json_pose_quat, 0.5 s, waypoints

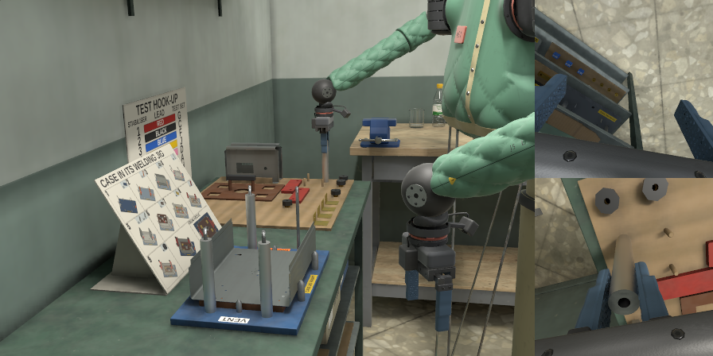R 295 -768 134, 0 0 -100, 44 90 0, 24. L 453 455 102, 0 0 -100, 0 100 0, 110. Base. Camera 871 1358 583, -16 -96 -24, -98 18 -4
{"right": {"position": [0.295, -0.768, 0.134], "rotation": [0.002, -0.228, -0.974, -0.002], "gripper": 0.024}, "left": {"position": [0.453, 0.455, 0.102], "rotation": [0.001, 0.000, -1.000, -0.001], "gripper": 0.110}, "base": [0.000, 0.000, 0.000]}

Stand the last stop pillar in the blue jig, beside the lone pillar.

{"right": {"position": [0.299, -0.758, 0.189], "rotation": [0.001, -0.228, -0.974, -0.002], "gripper": 0.000}}
